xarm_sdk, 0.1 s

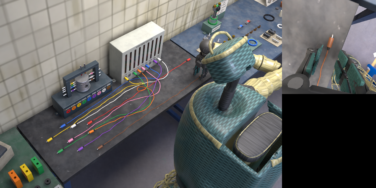R 457 -511 872, -1 -3 -100, -100 2 1, 42. Base. Camera -266 881 2312, 44 -51 -74, -70 -71 7
arm.set_servo_cartesian([456.5, -510.5, 872.1, 179.3, -1.6, -91.2])
arm.set_gripper_position(322)
base.move(0.0, 0.0, 0.0)

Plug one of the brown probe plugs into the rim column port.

arm.set_servo_cartesian([461.2, -514.8, 851.6, 179.2, -1.7, -91.6])
arm.set_gripper_position(162)
